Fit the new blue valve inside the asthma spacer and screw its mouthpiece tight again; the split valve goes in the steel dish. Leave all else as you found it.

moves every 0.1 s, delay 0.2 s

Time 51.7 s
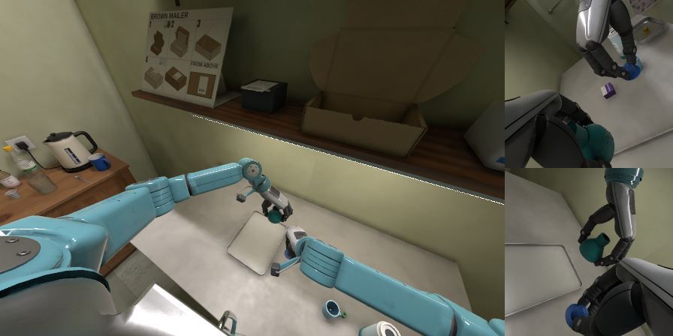C539 R527638312500600500504500600009t514533625i521560627m504555625e587592254 L518639345500600500404500528045t515484624i521424625m504423625e429585322

B488456430
B489460435
B490464442
B492470451
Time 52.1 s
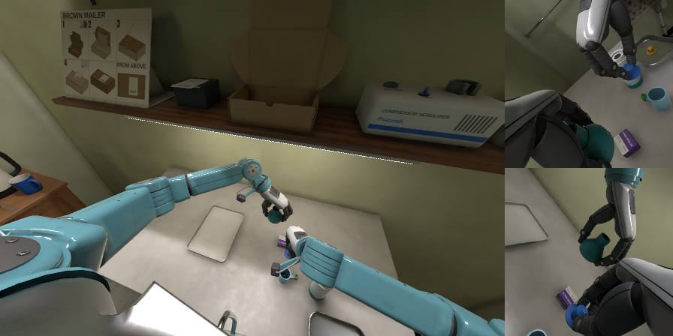C539 R527638312500600500504500600009t514533625i521560627m504555625e587592253 L518639345500600500404500528045t515484624i521424625m504423625e429585322

B494476461
B496483473
B498491485
hold
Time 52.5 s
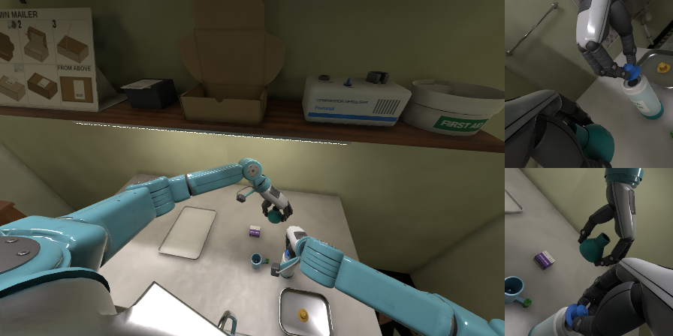C539 R527638312500600500504500600009t514533625i521560627m504555625e588592251 L518639345500600500404500528045t515484624i521423625m504423625e432585323

hold
hold
hold
Rt504515495i499486495m500498499
